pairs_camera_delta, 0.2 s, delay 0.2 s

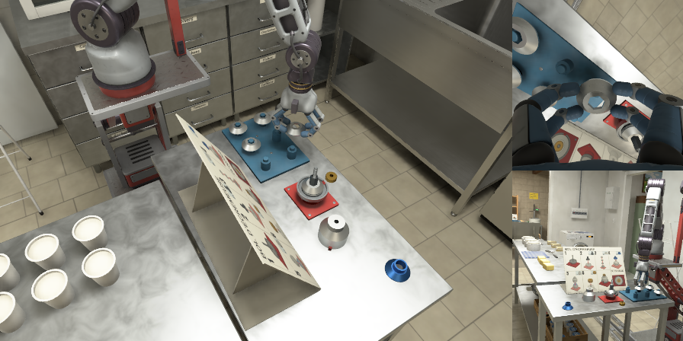R 114 -114 1039, 1 66 75, 94 25 -24, 41, tips 19 -30 131, 18 27 130, -18 26 130, -18 -29 131. Base. Camera 1657, -1 -66 -75

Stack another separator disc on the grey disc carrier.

position x=+35 y=+51 z=-100 rotation rx=-0.3 ry=+6.2 rz=+7.2 grip=-15 thumb thumb_x=+0 thumb_y=+2 thumb_z=-1 index index_x=+0 index_y=-4 index_z=-2 middle middle_x=+0 middle_y=-4 middle_z=-2 ring ring_x=+0 ring_y=+5 ring_z=-2 | base forward=+0 left=+0 turn_left=+0.0
